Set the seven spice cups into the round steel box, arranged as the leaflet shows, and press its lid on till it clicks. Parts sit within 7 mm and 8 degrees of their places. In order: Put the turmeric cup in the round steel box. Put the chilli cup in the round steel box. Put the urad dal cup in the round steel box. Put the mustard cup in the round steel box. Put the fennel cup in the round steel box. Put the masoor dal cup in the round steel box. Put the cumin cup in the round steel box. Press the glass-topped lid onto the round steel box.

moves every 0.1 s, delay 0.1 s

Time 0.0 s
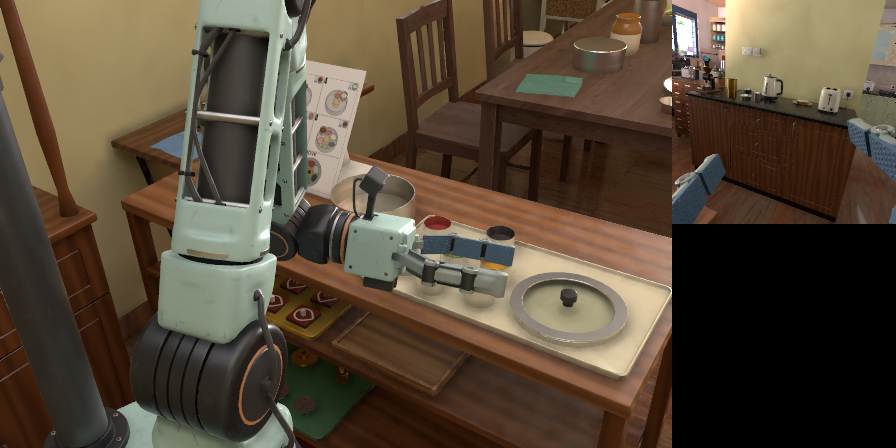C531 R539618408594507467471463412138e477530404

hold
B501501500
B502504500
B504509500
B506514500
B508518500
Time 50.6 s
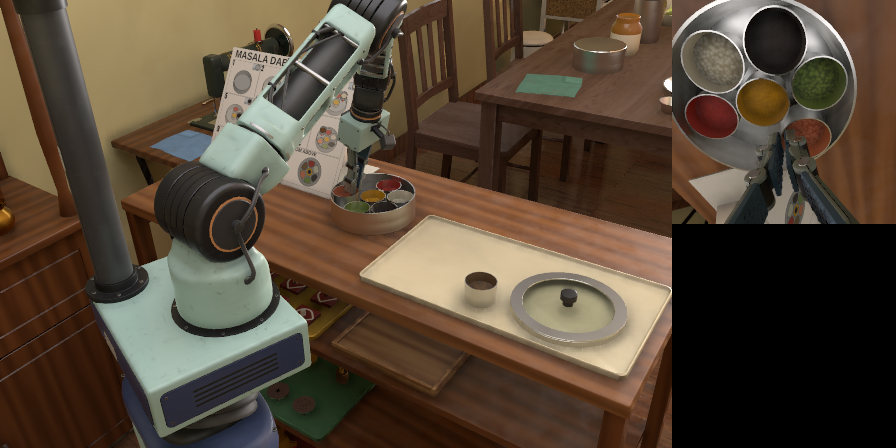C531 R497680584483597520434504425005e504565496

R500506499
hold
R500500500
hold
hold
R500500500500500500514
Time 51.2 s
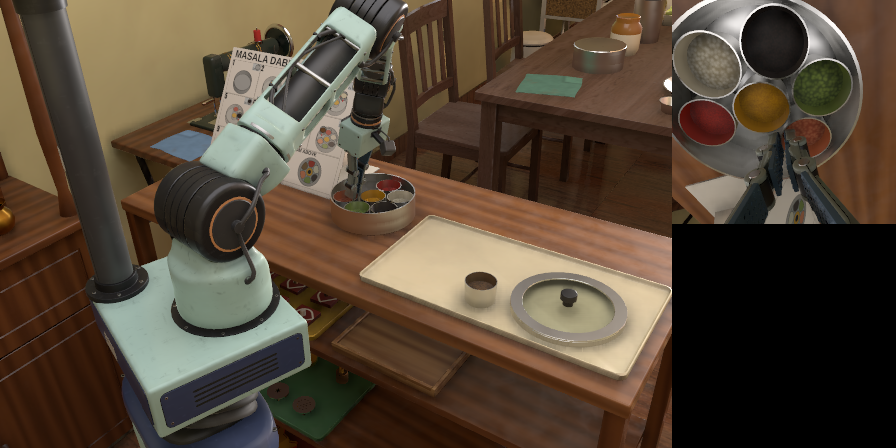C531 R497683584483597520434504425005e504567497

hold
hold
hold
R500494500
R500483500
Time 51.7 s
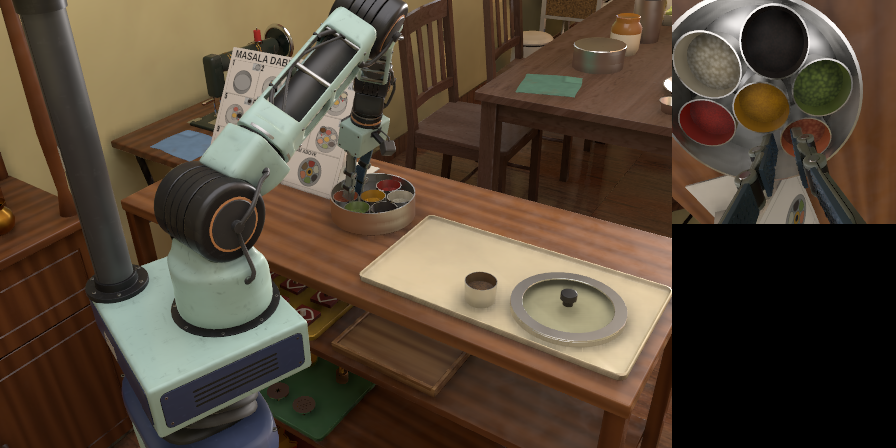C531 R497682584483597520434504425020e504567497

R504473493
R511470479499502500500
R519476467498505500500
R523486459497508499500
R525495456496511499500
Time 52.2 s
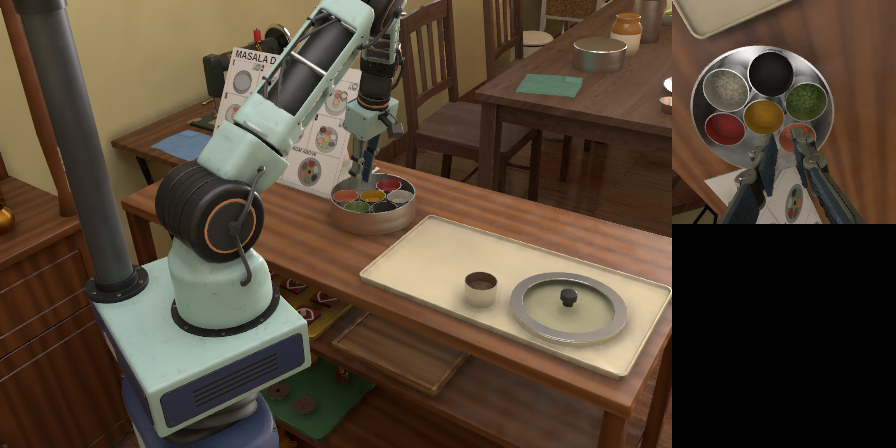C531 R503670573485597519430503429020e504557488

R526499455495512499500
R527500454495512498500
R526501454494512498500
R526501454494512498500
R526500455495512499500
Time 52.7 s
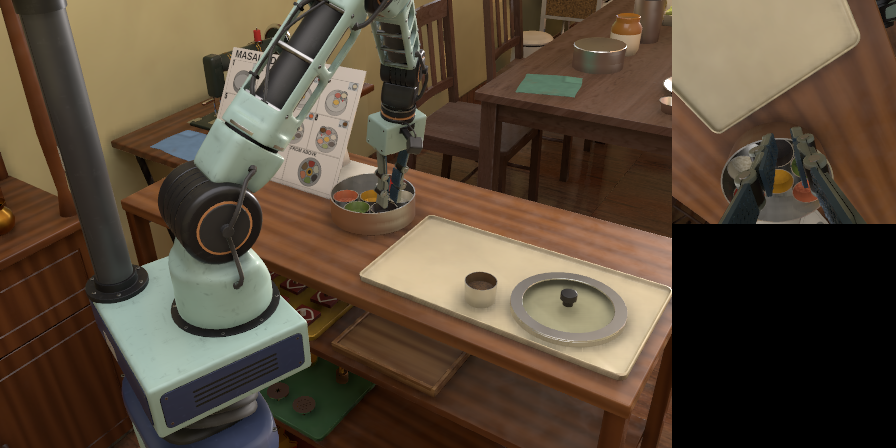C531 R517669545492599513414500448020e502544472

R526500454495512499500
R527500453495512498500
R526500455495512498500
R526500455495512498500
R526500454495512498500
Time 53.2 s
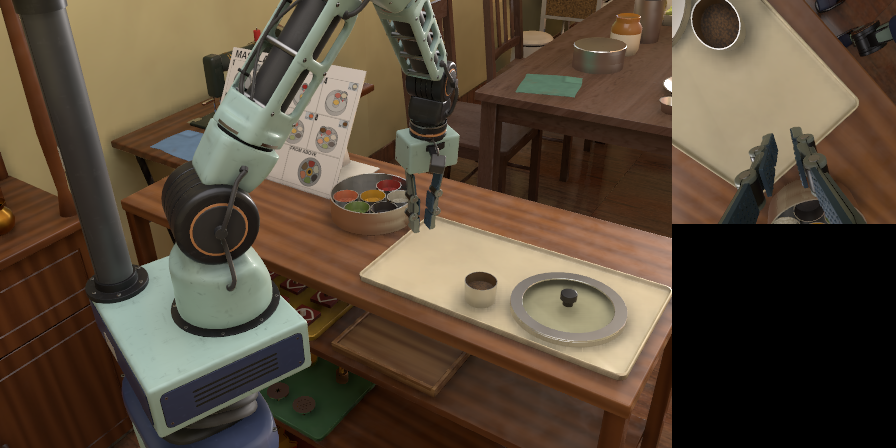C531 R531669519497600506405499469020e500538461

R526501454495511498500
R525501456496509498500
R524503459497506499500
R519505467498504500500
R512508478
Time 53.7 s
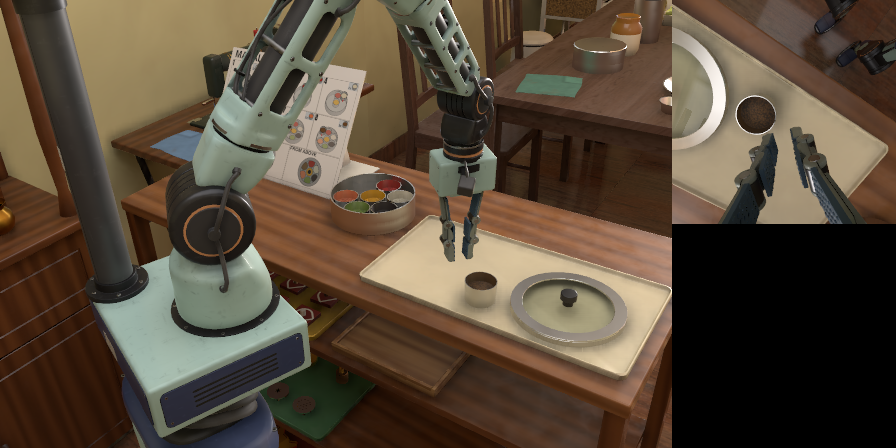C531 R542670496500600501401500484020e500536453

R507507488
R503503495499500499500
hold
hold
hold
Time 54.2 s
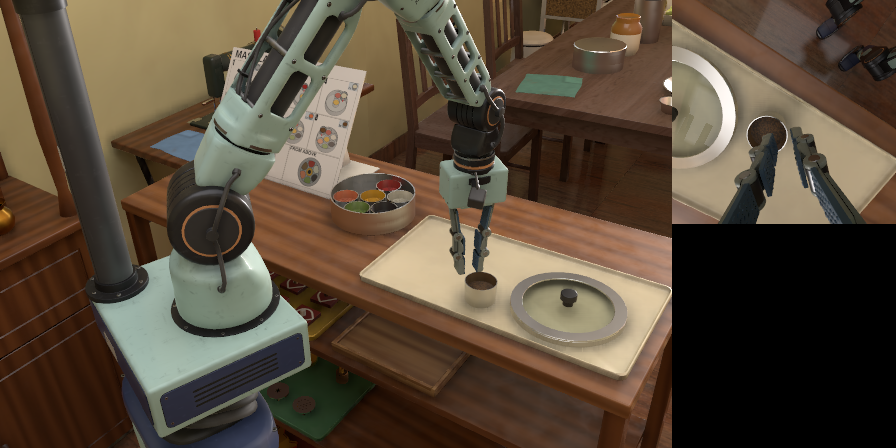C531 R544672493500600500401500485020e501537453

R500507500
R499514500
R499519500
R500520500
R500516500
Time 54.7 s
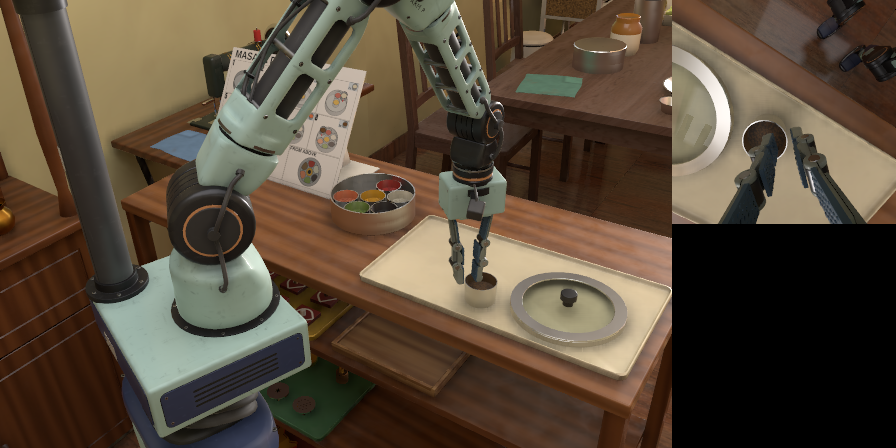C531 R544678493500600500401500485020e504539454

R500511500
hold
R500501500
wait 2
R500500500500500500480
hold
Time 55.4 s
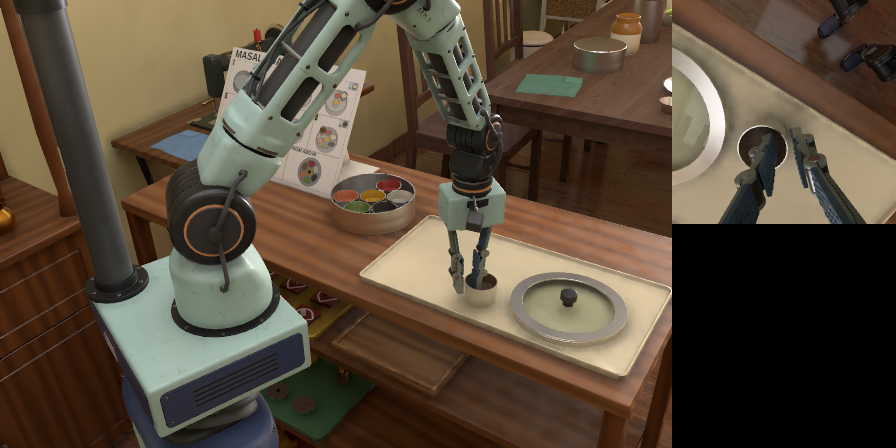C531 R544682493500600500401500485020e507542456

hold
hold
hold
hold
hold
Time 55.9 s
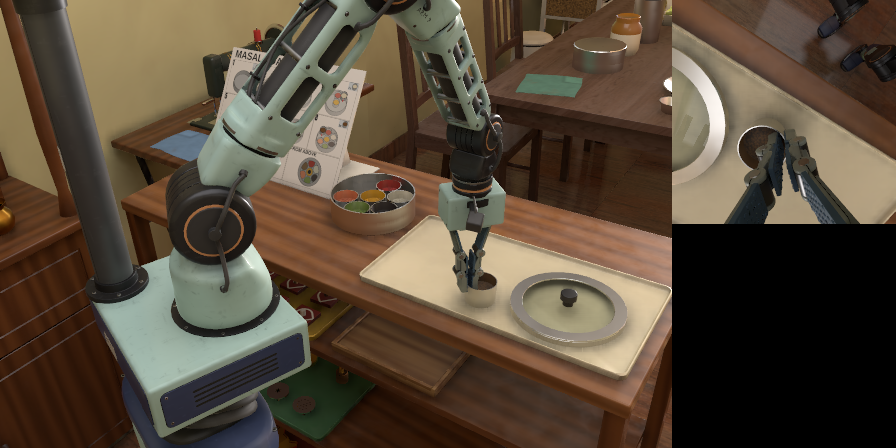C531 R544682493500600500401500485005e507542456

hold
R500493500
R500482500
R498470504
R494460512
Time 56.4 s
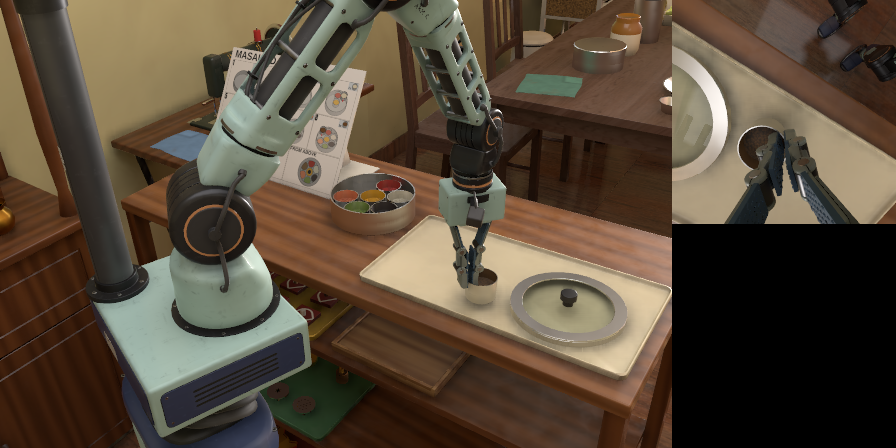C531 R544677493500600500401500485005e503538454

R488462522
R481473535
R477486543
R475495546
R474499547
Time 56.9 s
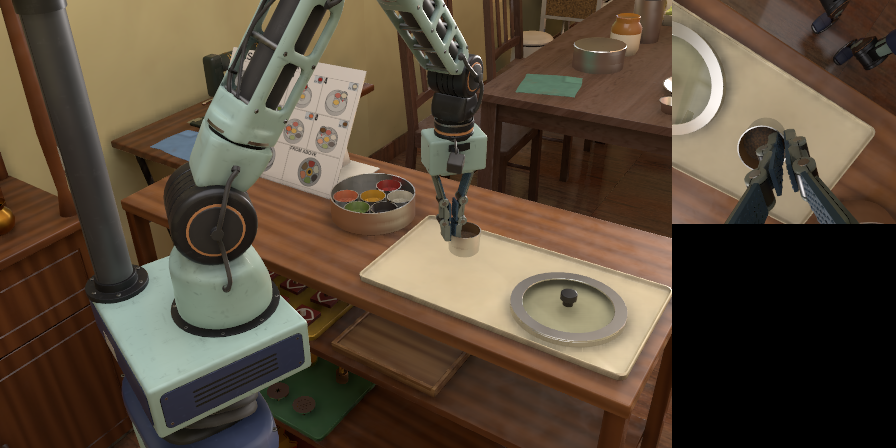C531 R536662510500600499401500485005e495534460

R474500546
R475500546
R475500546
R475500546e501512525
R474500546e500513525
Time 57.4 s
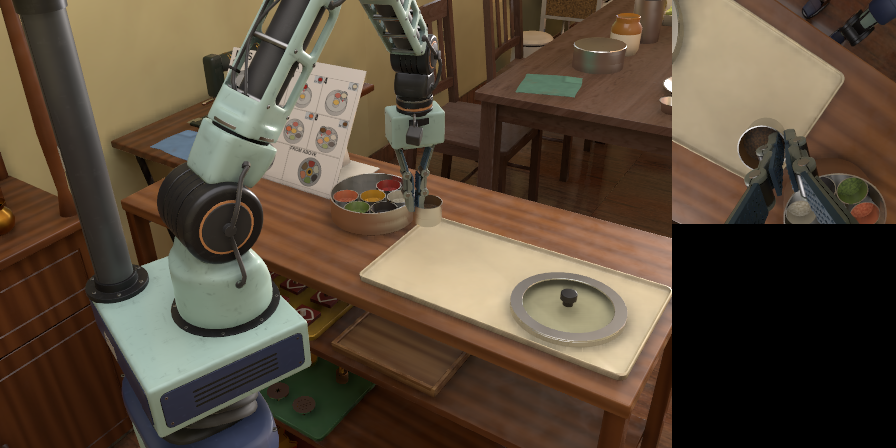C531 R524662534500600499401500485005e494538472

R475500546e497514528
R475500546e494515529
R474500547
R475500547
R475500546501500501500
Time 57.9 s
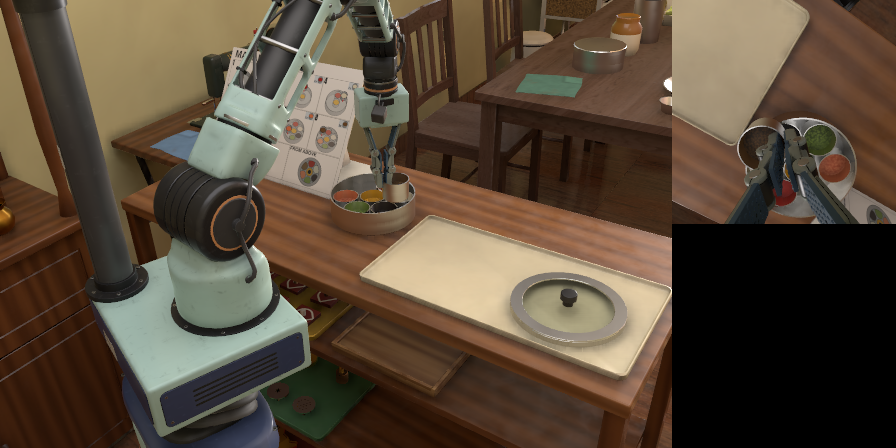C531 R511662560500600499401500485005e492547488

R474501546
R475503545
R477505542
R482509533
R490512520
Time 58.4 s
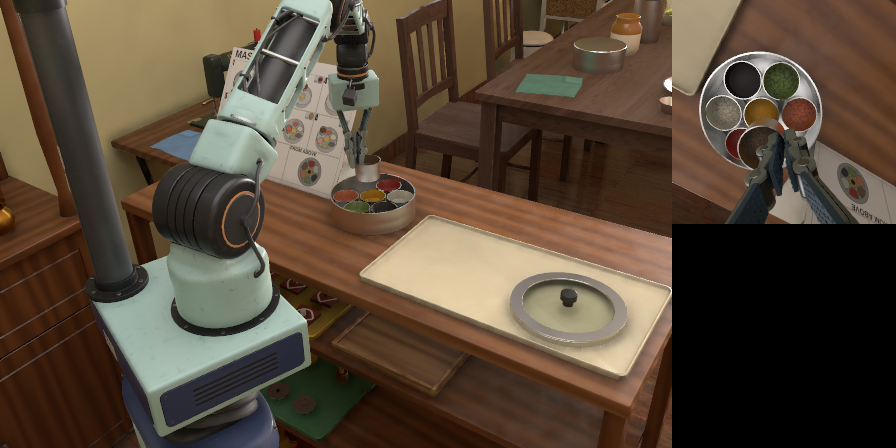C531 R497664587499600499401499484005e486563508

R495510510
R499505503
hold
hold
hold
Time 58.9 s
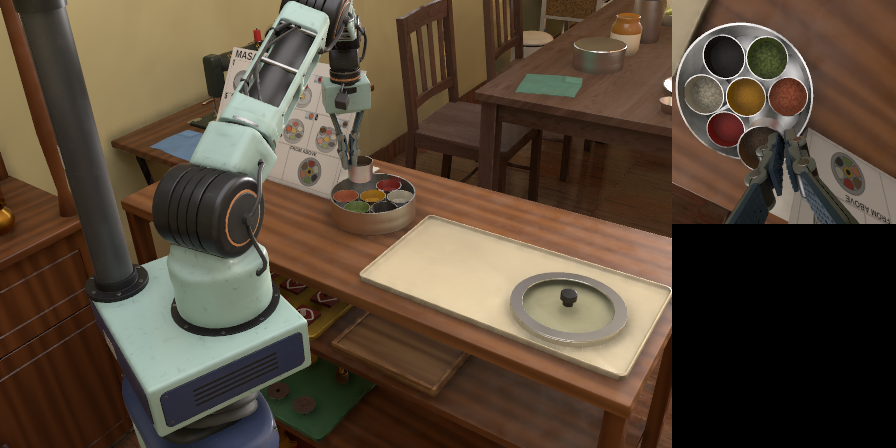C531 R496668591500600500401500485005e485566510

R500500500
R501502500
R501504500
R501505500
R500505500
R500506500
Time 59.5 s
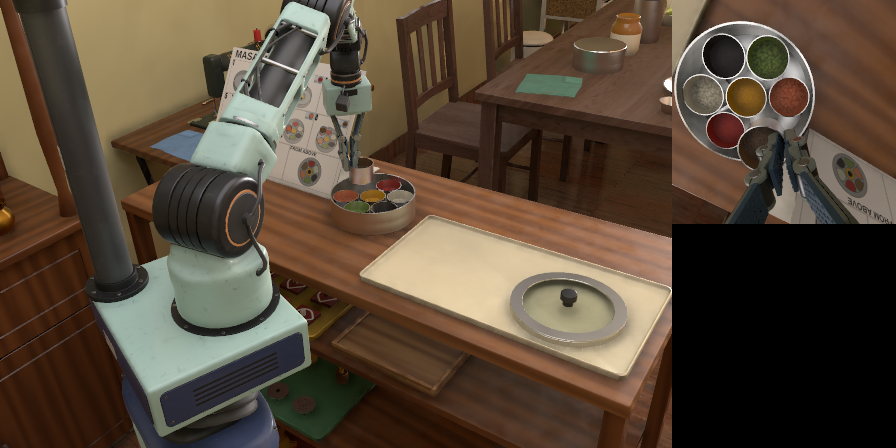C531 R496669591500600500401500485005e486567510

R500506500
R500505500
R500505500
R500505500
R500505500
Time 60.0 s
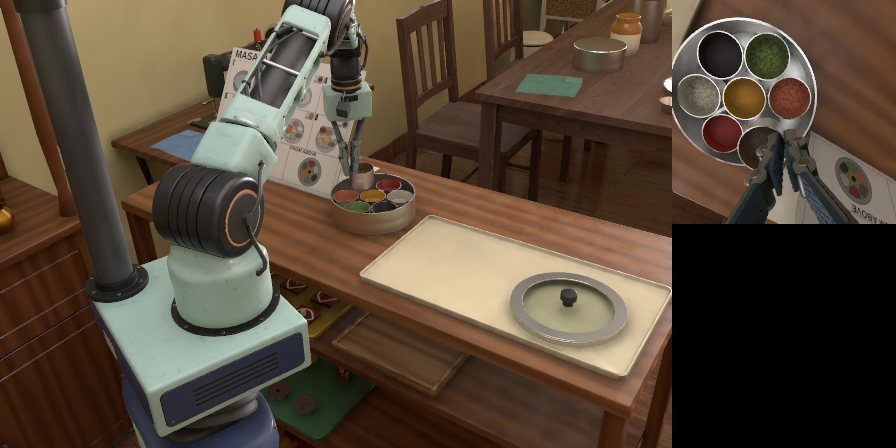C531 R496672591500600500401500485005e486568511

R500505500
R500506500
R500506500
R500506500
R500505500
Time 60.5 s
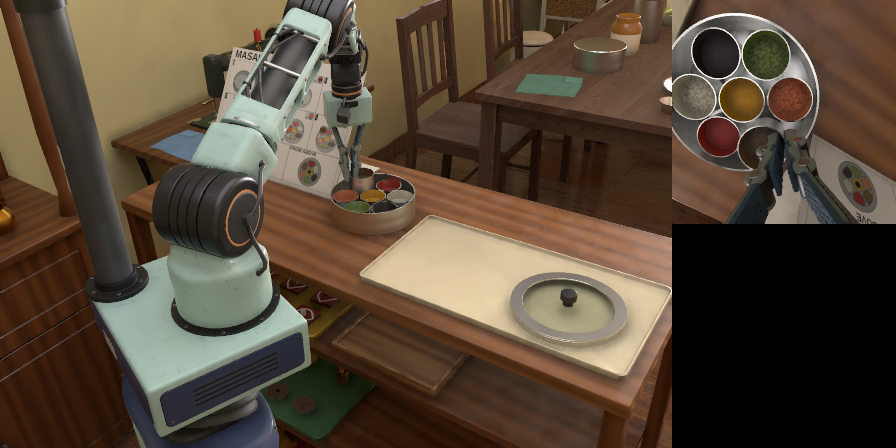C531 R496675591500600500401500485005e486570511

R500505500
R500505500
R500505500
R500505500
R500506500
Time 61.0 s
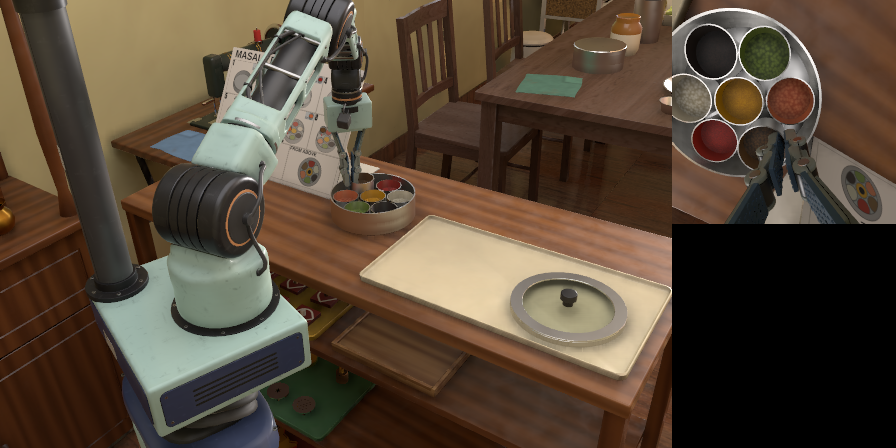C531 R496678591500600500401500484005e486571512

R500506500
R500506500
R500505500
R500503500
hold
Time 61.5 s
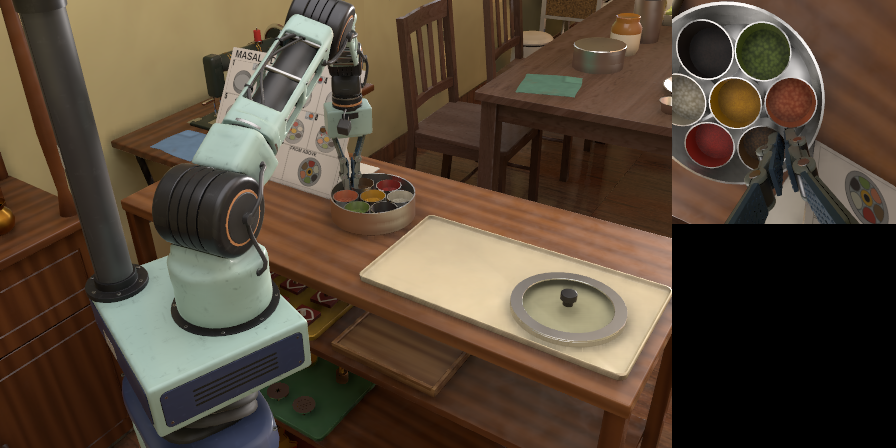C531 R496682591500600500401500484005e486573513

hold
R500500500500501500510
R500500500500501500506
hold
hold
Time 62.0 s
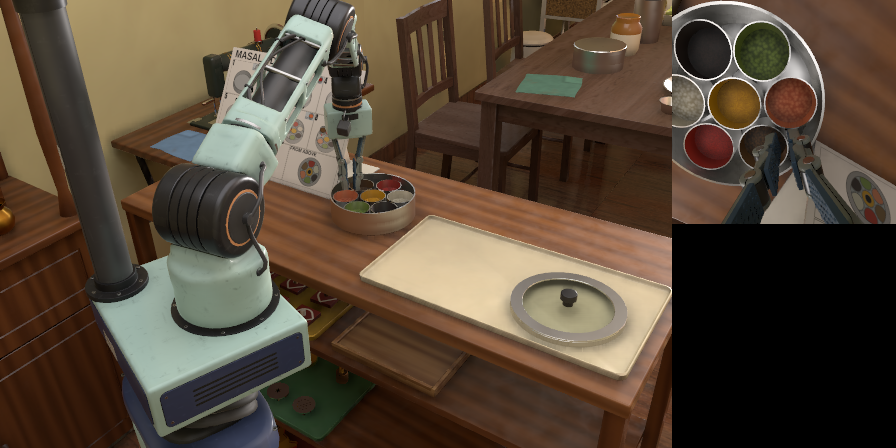C531 R496682591500600500401500485012e486573513

hold
R500494500
R500485500
R500476500
R500473499
R501476500
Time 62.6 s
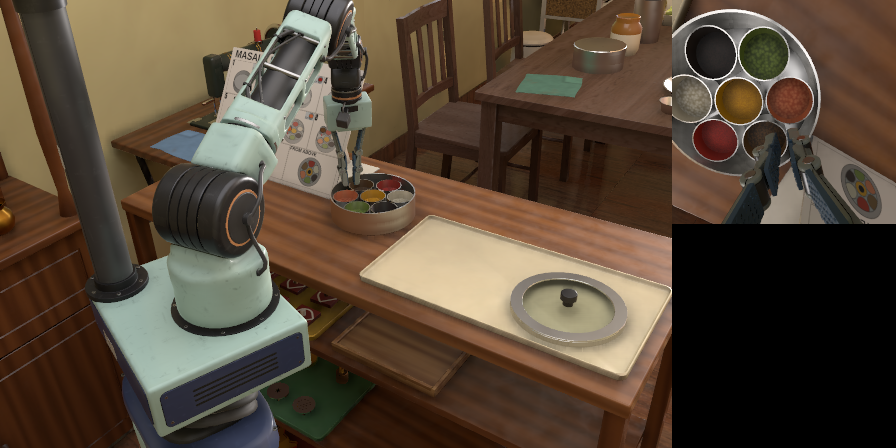C531 R496676591500600500401500485012e486570511

R500484500
R500491500
R499497500
hold
hold
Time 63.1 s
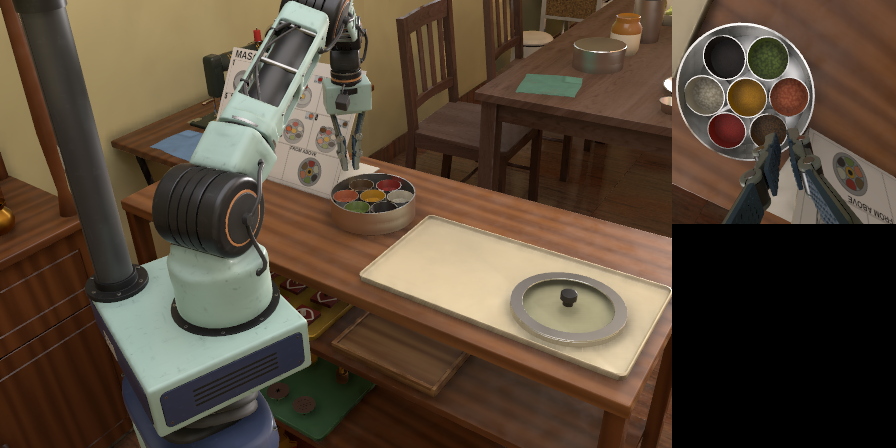C531 R496668591500600500401500485012e485566510

R508500492500498499538
R518500483499496499500
R528500474499493499500
R535500469498490498500
R539500467498488497500
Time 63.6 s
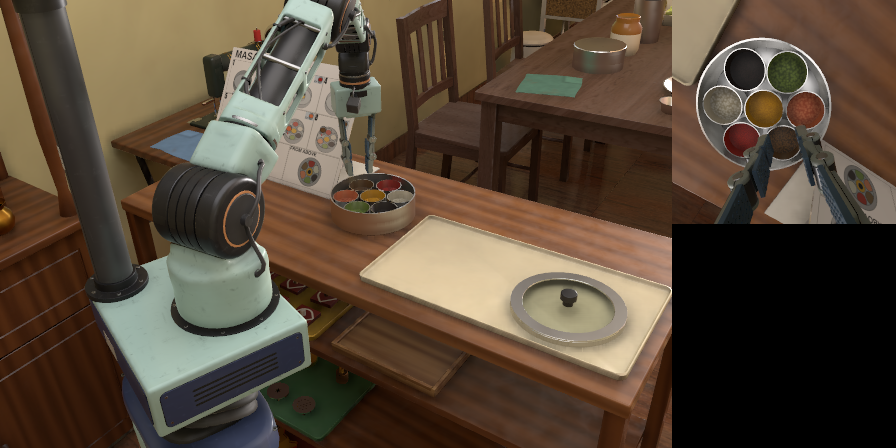C531 R503668584501600499402501479038e489563505

R539500466498486497500
R538500466497485497500
R538500465497484496500
R538501464497484496500e516490478
R538500464497485496500
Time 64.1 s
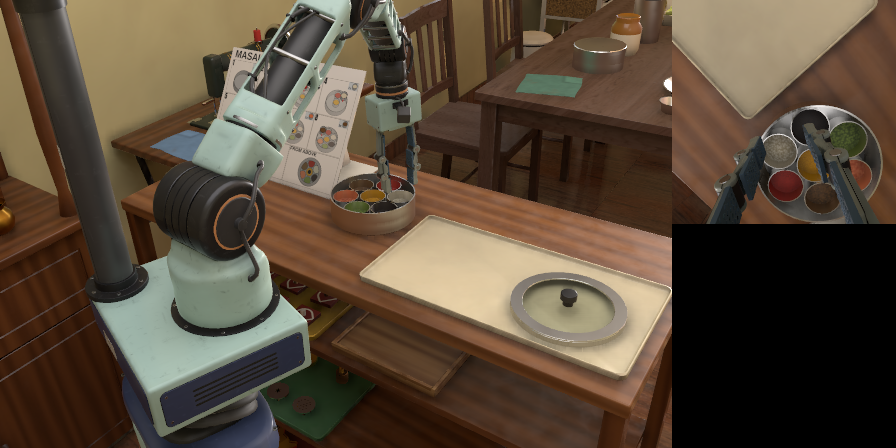C531 R523668564507600496411505454050e497555494

R538500463497485496500
R536500464497484496500
R535501463497484496500
R535501462497484496500
R534501461497483496500
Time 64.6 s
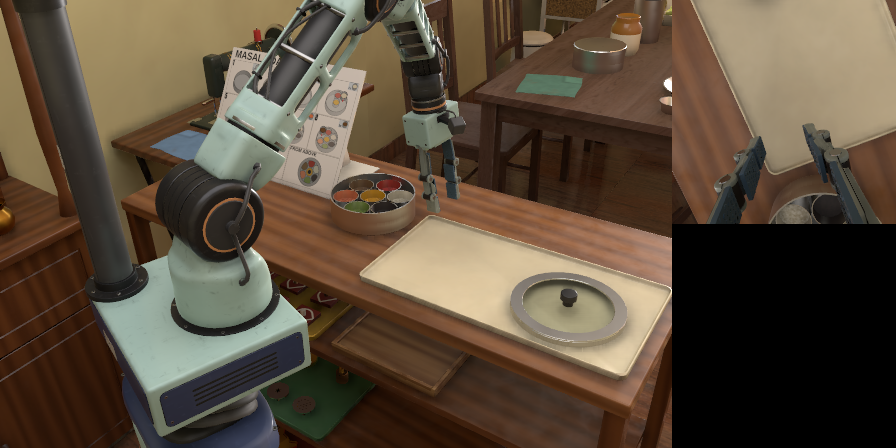C531 R544669541517598494432507427050e504549478

R533501461497483496500
R533501460497484496500
R532501461497484496500
R530502461497483496500
R529502461497483496500
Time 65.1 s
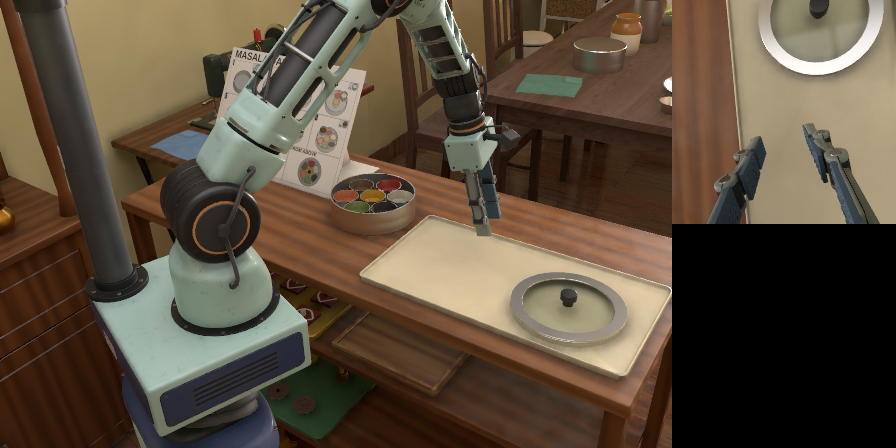C531 R560669521524597496456507410050e507545468

R527502461497483496500
R525502462497484496500
R525503462497484496500
R526503462497483496500
R525504462497485497500
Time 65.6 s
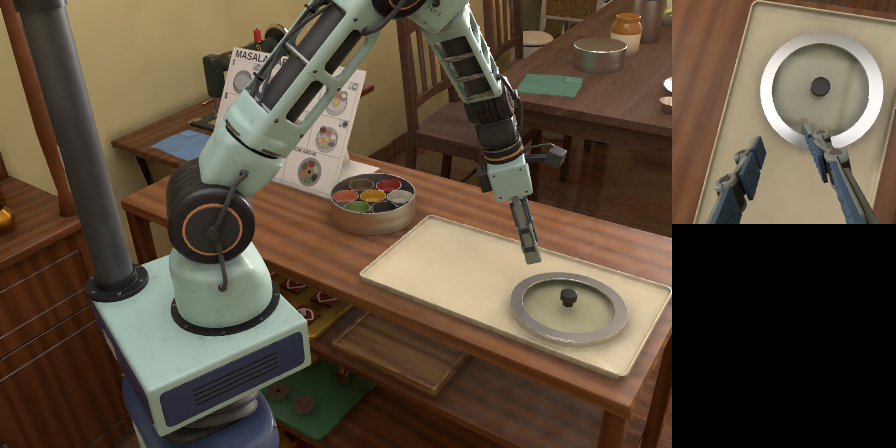C531 R574671500532595499487503401050e509543454

R524505464498489497500
R517508475499494498500
R511508485499497499500
R505505494
hold
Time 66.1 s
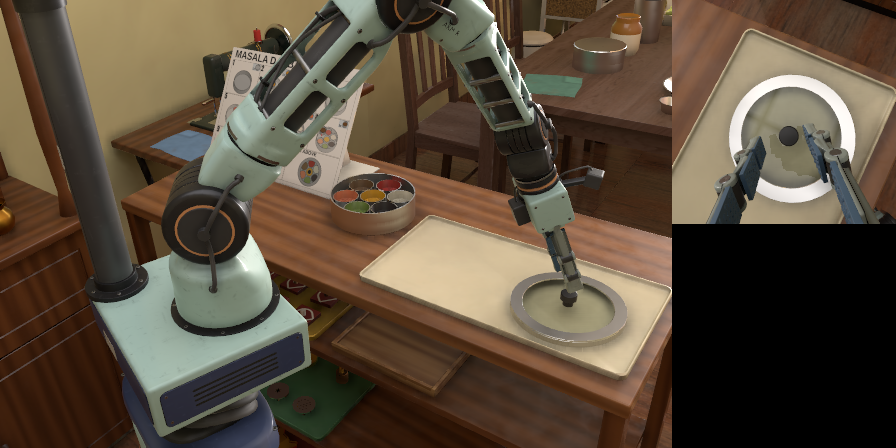C531 R584674483535594502506500400050e513545445

R500500500
hold
R500501500
R500506500
R499513500
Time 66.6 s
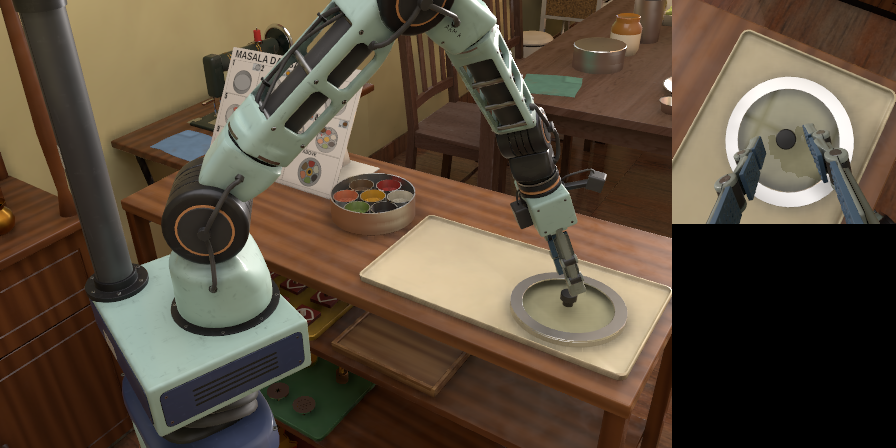C531 R584675483535594502506500400050e513545445

R499518500
R499519500e508510506
R500515500
R500510500
R500505501
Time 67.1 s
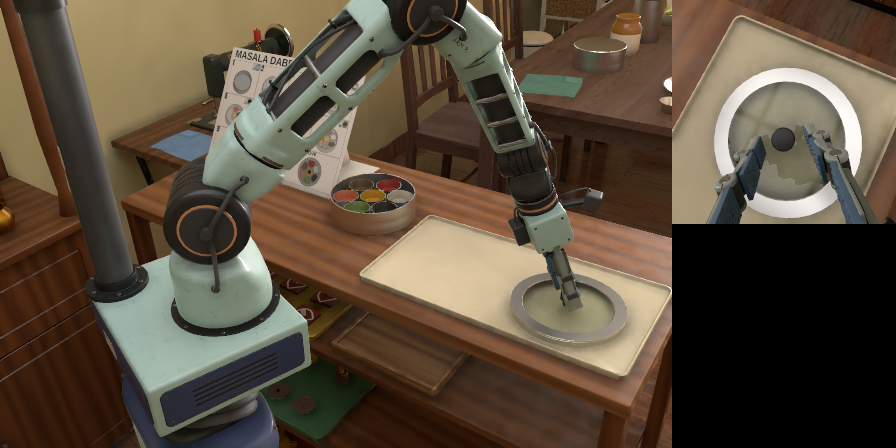C531 R584683483535594502506500400050e516549448

hold
hold
hold
R500500499500500500460
R500500499500500500460
R500500500500500500460
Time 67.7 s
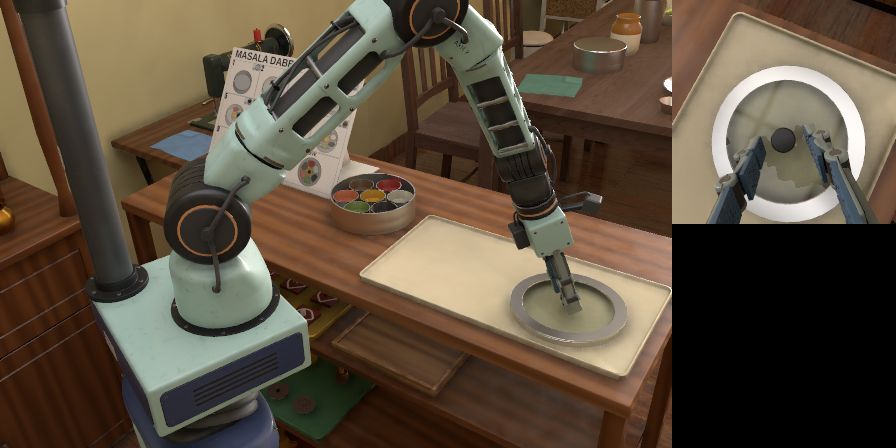C531 R584684483535594502506500400048e517550449

R500500500500500500462
R500500500
hold
hold
hold
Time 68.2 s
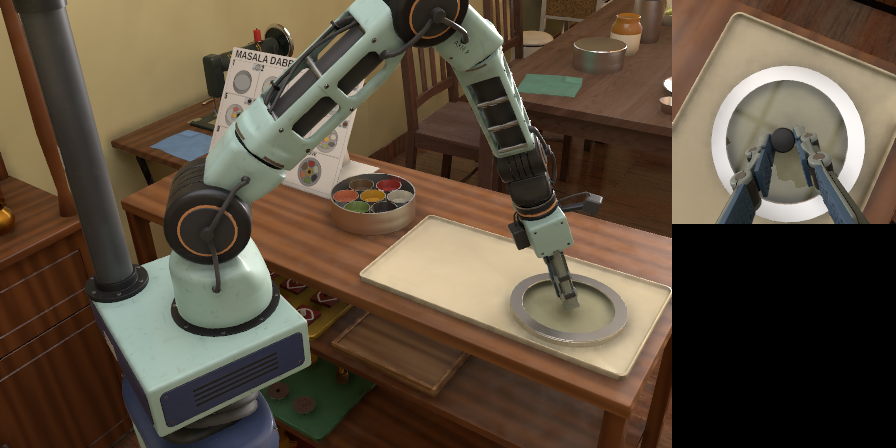C531 R584684483535594502506500400027e517550449

R500494500
R500482501
R496468505500499500500
R490458510500497500500
R482461519500494500500
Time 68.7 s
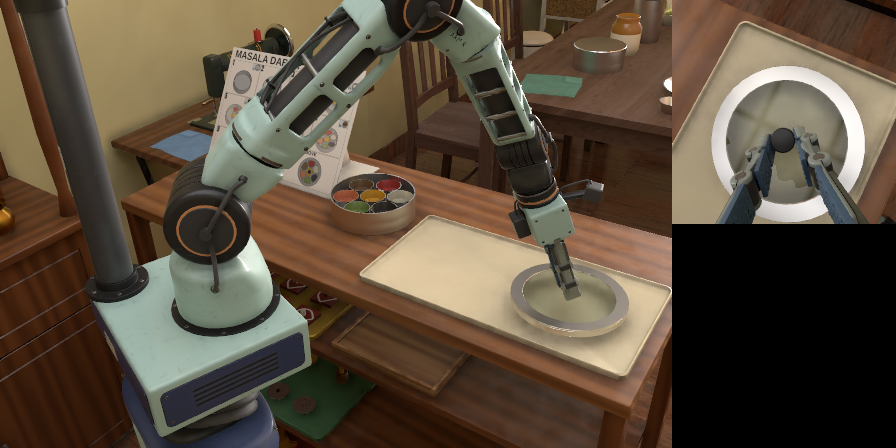C531 R583677484535594502506500400027e514546446

R474471530500491500500
R468484537500490500500
R466494539500489500500
R465499539500488500500
R464500541501487500500
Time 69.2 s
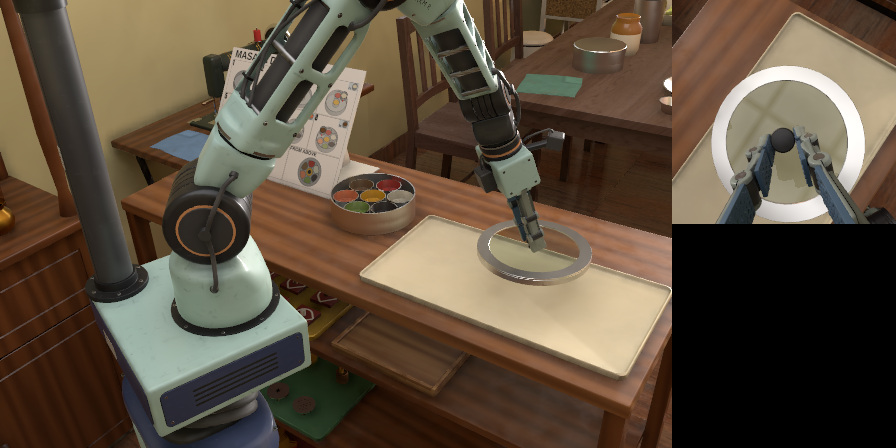C531 R569664500535594507522499402027e504538448

R464499541501488500500
R464499540500488501500
R464499539500488501500
R465500539501488500500
R464500540501487500500
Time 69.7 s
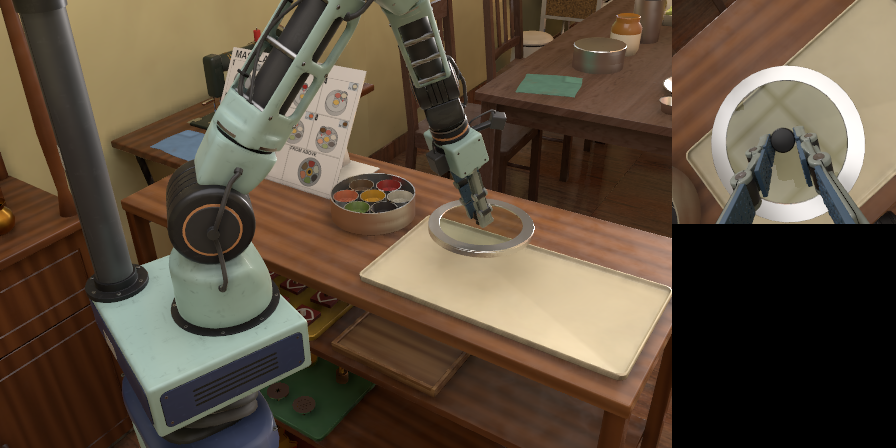C531 R551664523532594515544500410027e501537456

R465499539500488500500
R464499539500488500500
R464499540500488500500
R465499539501488500500
R465499539501488501500
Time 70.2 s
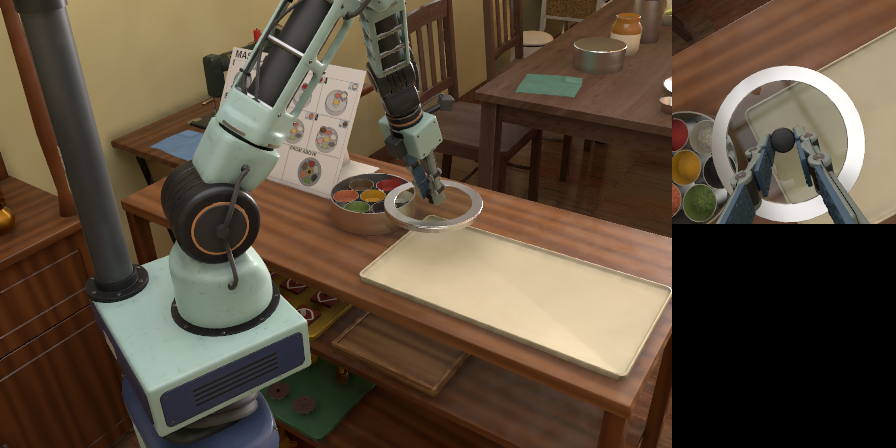C531 R532664546528594522563499423027e500540467

R464499539501488500500
R464500539501490500500e500513522
R466502538501492500500
R469505535500494500500
R475508527
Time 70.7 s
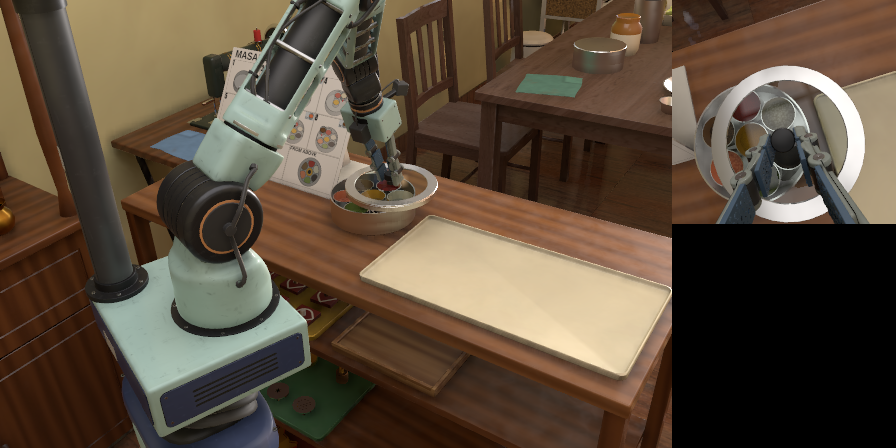C531 R512665570522594527578500438027e499548482

R484511517501499500500
R493509508
R498504502
hold
hold
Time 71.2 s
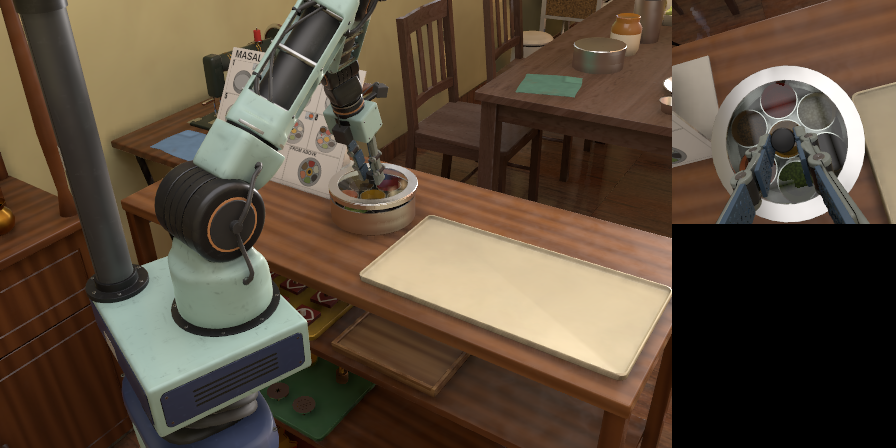C531 R507669577522594528579500439027e498551487

hold
hold
R499501500498500501500
R499503501496500501500
R499505500497500501500
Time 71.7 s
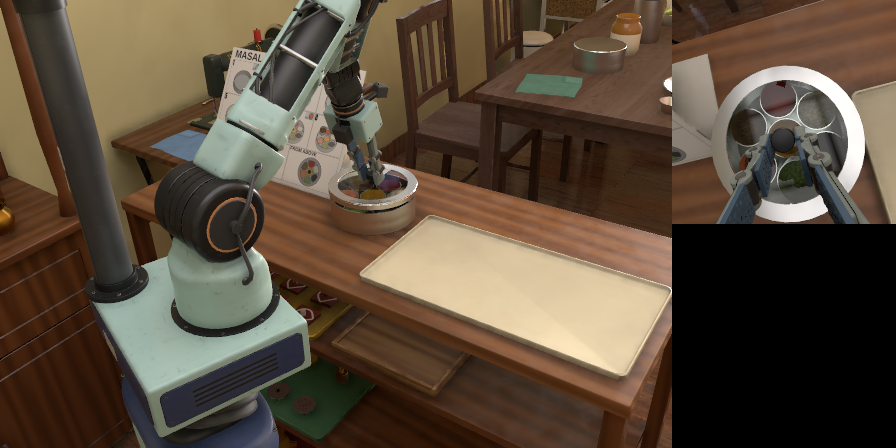C531 R506670577521594526579499439027e499551488

R499505499
R499504498
R499504498
R500505499501500499500
R500506499503500499500
